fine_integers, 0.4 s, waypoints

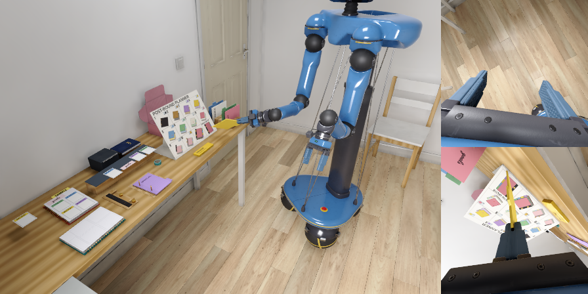R 610 -98 138, 81 -51 -29, 18 68 -71, 3. L 444 457 142, 39 25 -89, 10 -97 -23, 94. Base. Camera 1131 1431 919, -22 -83 -51, -96 27 -4
61027,-9779,13835,-2568,19602,-9442,302,44396,45694,14185,-28321,-698,-5881,9400,0,0,0

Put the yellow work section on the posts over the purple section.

63095,-5333,9991,-8414,16867,-12594,11,44395,45681,14189,-28321,-697,-5884,9400,19,9,0
